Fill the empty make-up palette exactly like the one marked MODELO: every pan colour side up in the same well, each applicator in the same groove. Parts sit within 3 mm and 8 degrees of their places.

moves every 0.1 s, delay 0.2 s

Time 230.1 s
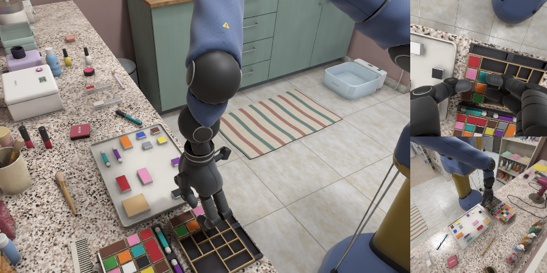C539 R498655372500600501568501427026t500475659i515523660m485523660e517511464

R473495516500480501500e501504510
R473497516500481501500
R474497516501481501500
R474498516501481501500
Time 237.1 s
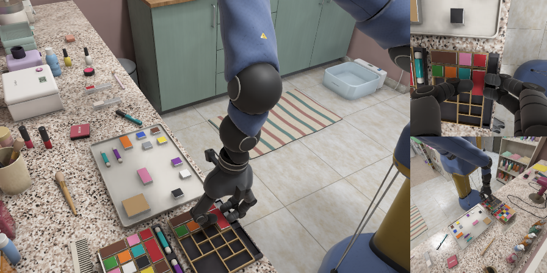C539 R512660369491600501587507550018t500478659i515519660m485519660e517508455

R500500500500500495500
R500499500
hold
R501498500500500500500
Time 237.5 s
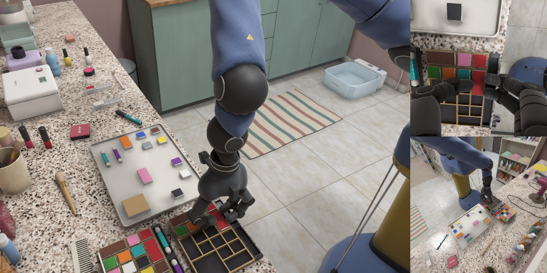C539 R512661370498600501587501549018t500478659i515519660m485519660e516510457

hold
R501499500t500504498i500497498m500497498
R501500500t500501500i500499500m500499500
Rt500499500i500501500m500501500
R502498500t500497500i500503500m500503500
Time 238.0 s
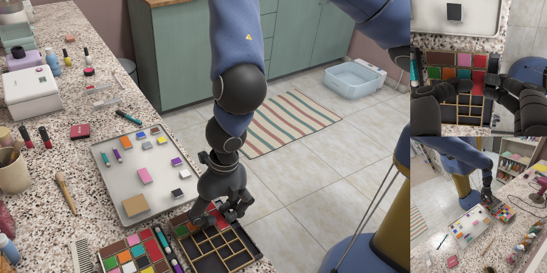C539 R512661370498600501587501549018t500478659i515519660m485519660e516510457

R501495501t500496500i500504500m500504500
R498488502
R492482507
R483480514
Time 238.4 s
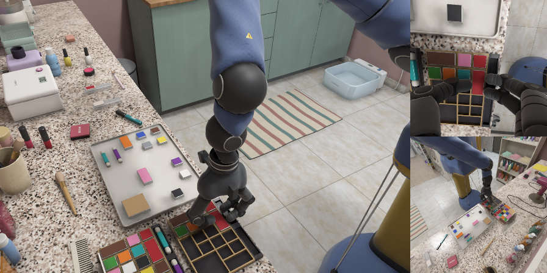C539 R512659370498600501587501549025t500475659i515523661m485523661e516510459

R473483522
R464489528500501500500t500501500
R459493531e502512531
R457496533
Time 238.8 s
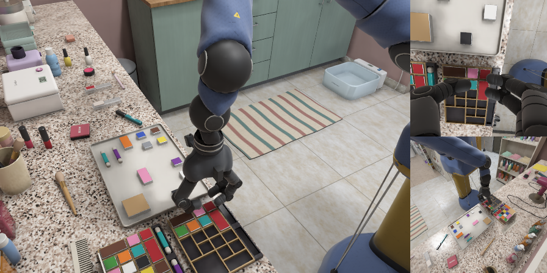C539 R500653378499600500587501549026t500475659i515523661m485523661e520509470

R458498533501500500500
R459499532501501500500
R459499531
R461500530
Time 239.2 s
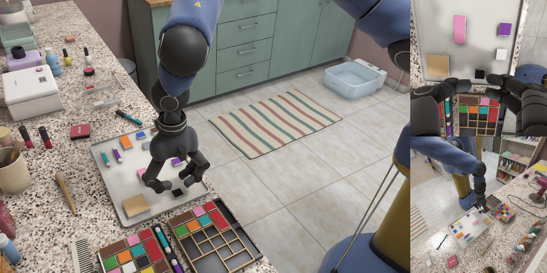C539 R482652392500600500588500548025t500475659i515523661m485523661e521514481

R466503527500500501500
R473506521
R481507515e495512503
R489506509
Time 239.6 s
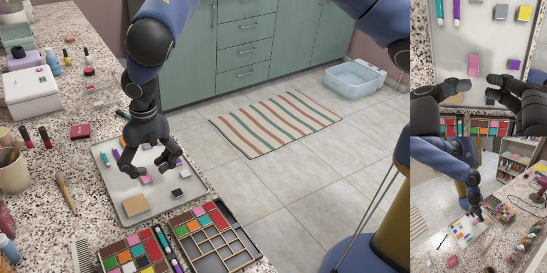C539 R466655404500600500588500548025t500475659i515523661m485523661e521517486

R495505505
hold
R501499500500501500500
hold
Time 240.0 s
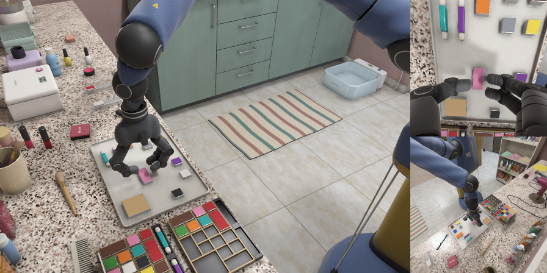C539 R463657406500600500588500548025t500475659i515523661m485523661e520519486

R501499500500500500500
hold
hold
hold
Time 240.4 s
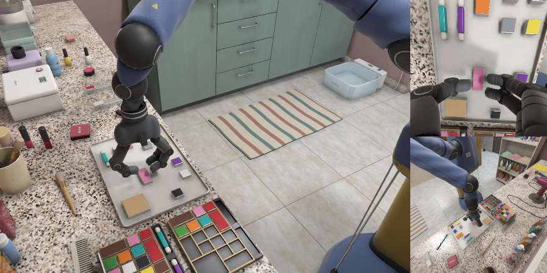C539 R463657406500600500588500547025t500475659i515523661m485523661e520519486

R502505500
R501512500500499500500
R501511500
R501506500t500504499i500495499m500495499
Rt500505499i500494499m500494499
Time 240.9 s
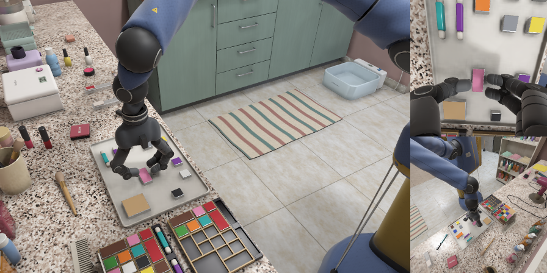C539 R463661406500600500588500548025t500475659i515523661m485523661e518521485

R502499499
Rt500503500i500495500m500495500
Rt500500499i500499499m500499499
Rt500503498i500497498m500497498
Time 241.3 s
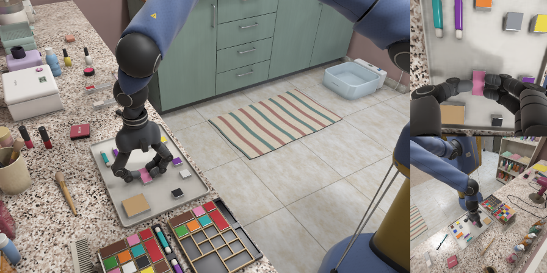C539 R463662406500600500588500548019t500478659i515520660m485520660e518521485

Rt500505496i500496497m500496497
R501497500
R503490498t500506497i500495498m500495498
R505482494500500501500
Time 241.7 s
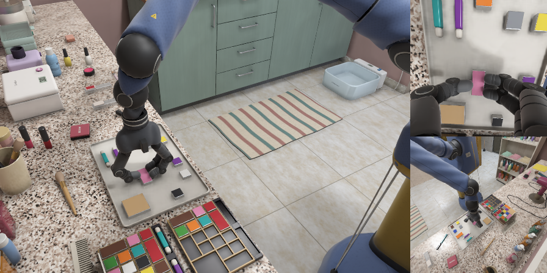C539 R463662406500600500588500548019t500478658i515519660m485519660e518521485

R511478484500500502500
R518479474
R524483463501500502500
R528489455500500502500
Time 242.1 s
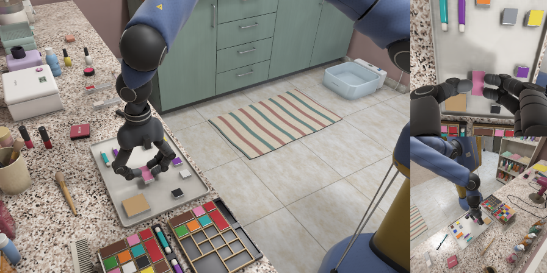C539 R467655400498600500588501548019t500478658i515519660m485519660e520516483

R530495451500500502500
R531498452500500502500e492495466
R531498451499499502500
R531499452499499502500
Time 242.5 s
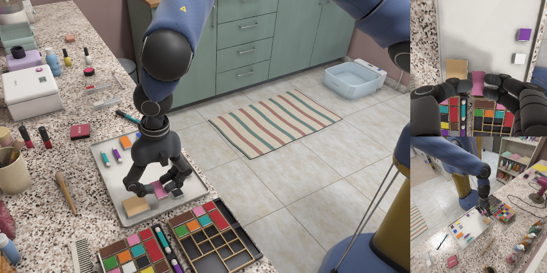C539 R479652380495600501588504548019t500478659i515519660m485519660e518511468

R529500455499500502500
R527502459
R522505466499500502500e492507473
R518507474e487519484
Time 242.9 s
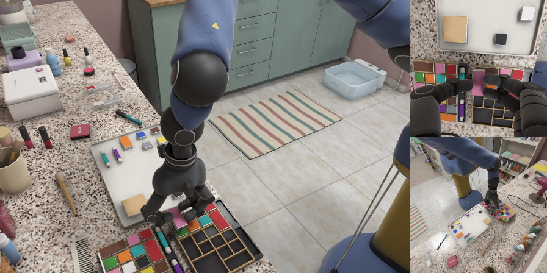C539 R491653360492600501587507548019t500478658i515519660m485519660e517507451

R512508483499500501500e488519491
R507507490e493511493
R504503495e497506496
R503500498
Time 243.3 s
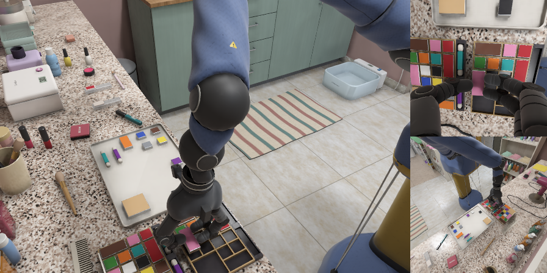C539 R496657352490599500587509548019t500478659i515519660m485519660e513512444

R502499499
hold
R501499500
R501499500500499501500
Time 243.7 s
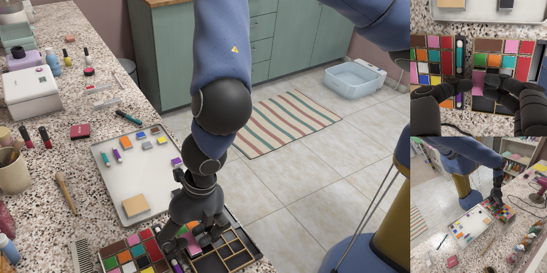C539 R496658351490599500587509548019t500478659i515519660m485519660e513513443

hold
hold
hold
R501498501
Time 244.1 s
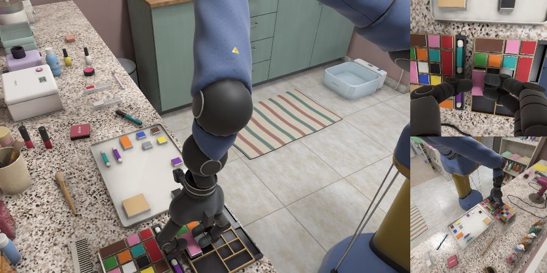C539 R496658351489599500587509549019t500478659i515519660m485519660e513512443

R500499502
R500501502499500500500
R501503501
R501503500
R501503499
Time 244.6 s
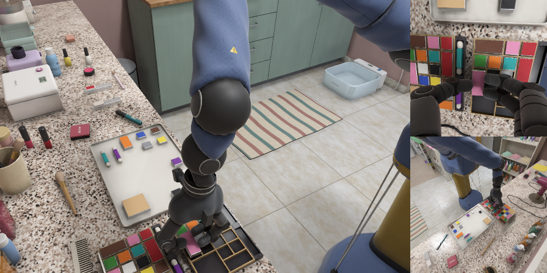C539 R496659352489599499587510549019t500478659i515519660m485519660e513513445

R502501499
R504500500500500499500
R503500500500500497500
R501501500500500495500
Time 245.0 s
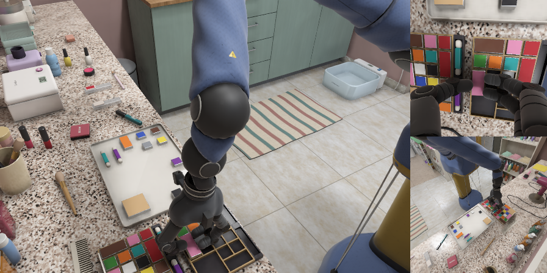C539 R496660352490599499587509549019t500478659i515519660m485519660e512514444

R500502500500500494500
R499501500500500494500
R500500500500500496500
hold
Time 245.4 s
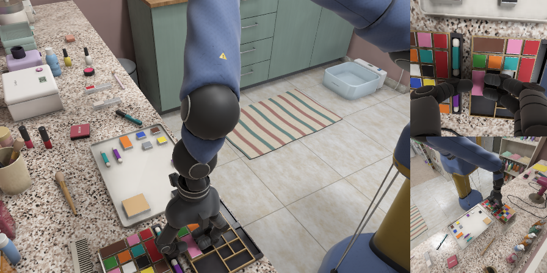C539 R496661352498600499587502549018t500478659i515519660m485519660e511516445

R501498500
hold
Rt500505498i500496499m500496499
R501499500t500502499i500499499m500499499
R501500500t500499500i500501500m500501500
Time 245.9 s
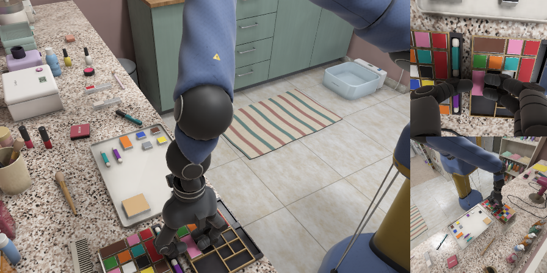C539 R496661352499600499587501549018t500478659i515519660m485519660e511516445

R501499500t500497500i500502500m500502500
R501496500500501500500t500496500i500504500m500504500
R502492501500503500500t500498500
R502489502500506500500
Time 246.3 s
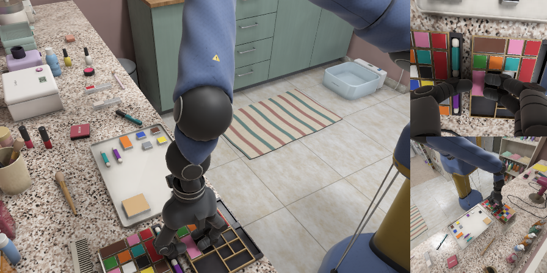C539 R496661352500600499587501548023t500475659i515521660m485521660e511516445

R501486507500512500500
R500484512500517500500
R499485519500519500500
R499488525500520500500e501506529
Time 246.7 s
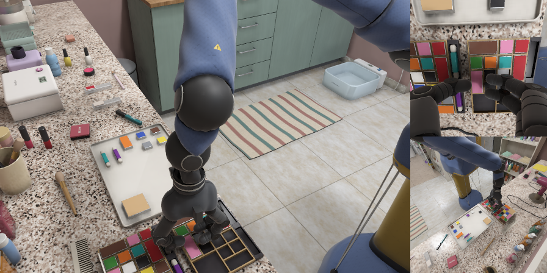C539 R496656355500600499594501533025t500475659i515523660m485523660e512515450

R499491528501520500500e500510531
R498494529501519500500e501510529
R498496529501519500500
R499496529500519500500
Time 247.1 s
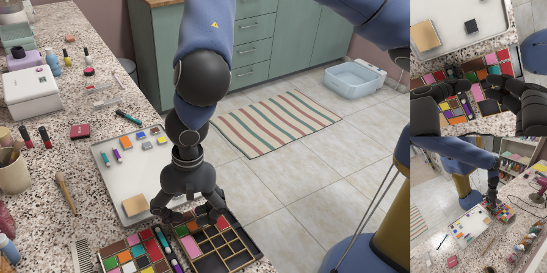C539 R495653367499600500600501504026t500475659i515523660m485523660e513518464

R499498529500519500500
R498499529501519500500
R498499529501520499500
R499498529500520500500
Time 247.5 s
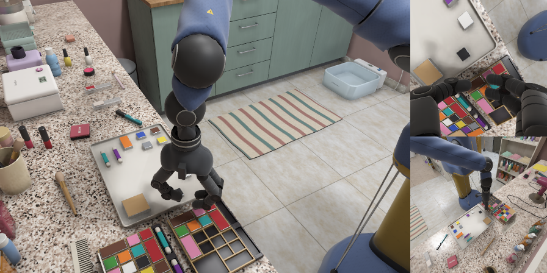C539 R493652379499600500597501476026t500475659i515523660m485523660e515521477

R499499530501519500500
R498499529501519500500
R498501529501519500500e505520529
R499502528500519500500e507515526
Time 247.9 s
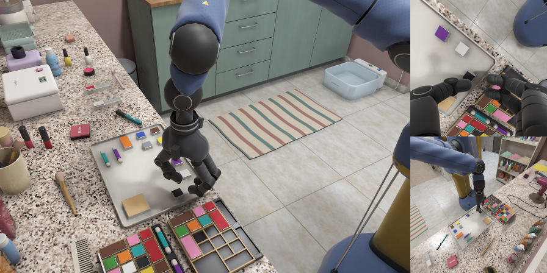C539 R492652392500600500586500449026t500475659i515523660m485523660e518527490

R499503527500520500500e509505520
R499503524501520500500e508504519
R500505520501519500500
R500506515500518500500e504508512
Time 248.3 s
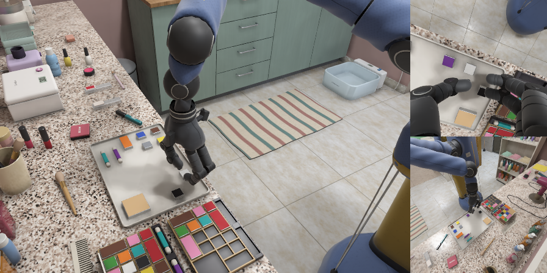C539 R491654403500600500567500426026t500475659i515523660m485523660e522531501

R500505510500515500500e503499504
R500503505501510500500e501495499
Re499499498
R501500501500501500500
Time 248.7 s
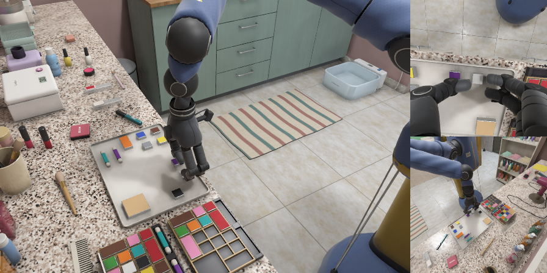C539 R490657408500600500549500413026t500475659i515523660m485523660e523532504

hold
hold
hold
hold
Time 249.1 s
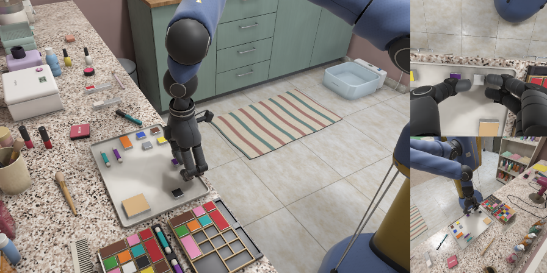C539 R490657408501600500548500412026t500475659i515523660m485523660e523532504

R501505499500501500500
R501512499
R501512500500501501500
R502507500t500506500i500496500m500496500
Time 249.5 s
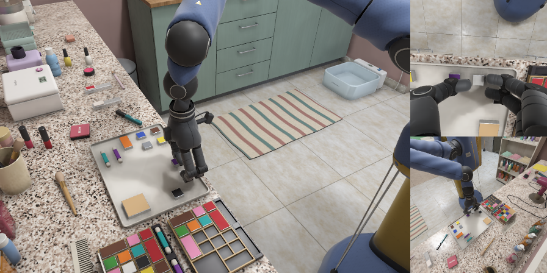C539 R490660408501600500548500412026t500475659i515523660m485523660e522533503

R502501500500500500500t500507500i500495500m500495500
R501499500i500495500m500495500
R500498499t500499500i500498500m500499500
Rt500501498i500498498m500498498
